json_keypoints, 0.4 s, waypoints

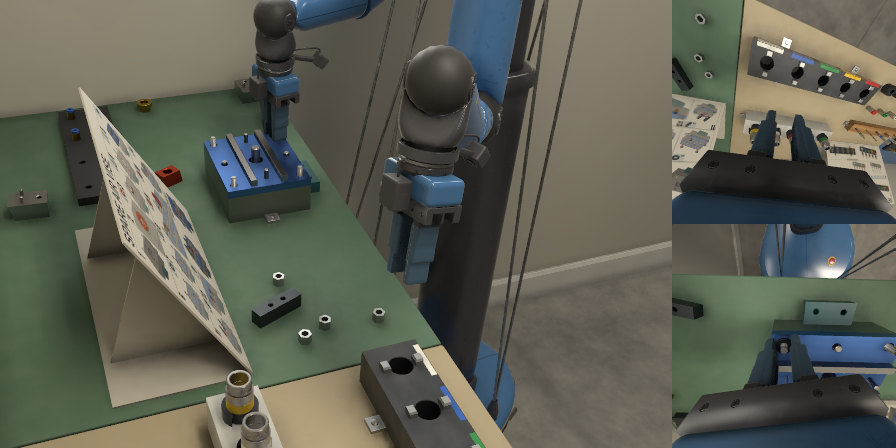R 244 -153 939, 0 0 -100, -8 100 0, 21. L 366 483 1104, 20 18 -96, -2 98 18, 24. Base. Camera 829 1117 1711, -41 -71 -58, -88 47 4
{"right": {"points": [243.9, -153.1, 1058.7, 245.5, -174.0, 938.8, 242.1, -132.7, 938.7]}, "left": {"points": [342.1, 461.5, 1219.3, 365.2, 504.8, 1107.6, 366.1, 461.4, 1099.7]}, "base": [0.0, 0.0, 0.000]}

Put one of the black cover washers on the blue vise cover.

{"right": {"points": [244.6, -153.5, 1058.5, 246.7, -179.2, 938.5, 242.5, -128.0, 938.5]}, "left": {"points": [342.5, 461.6, 1219.2, 365.5, 504.9, 1107.4, 366.4, 461.6, 1099.5]}, "base": [0.1, 0.1, 0.000]}
